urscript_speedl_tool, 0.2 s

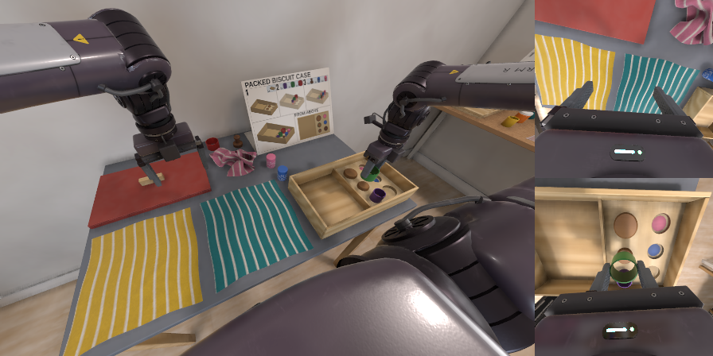R 346 428 415, -1 100 0, 87 0 50, 47. L -223 336 321, 0 100 0, 87 0 50, 110. Base. Head -30 48. Camera 535, 0 75 67, 100 0 0

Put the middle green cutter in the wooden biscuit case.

speedl(in_tool([-0.018, 0.011, 0.094, 0.00, 0.00, 0.00]), a=5) # right
rq_move(153) # right
speedl(in_tool([0.003, 0.001, 0.002, 0.00, 0.00, 0.00]), a=5) # left
rq_move(0) # left
set_base([0.000, 0.000, 0.00])
set_head([0.00, 0.00])
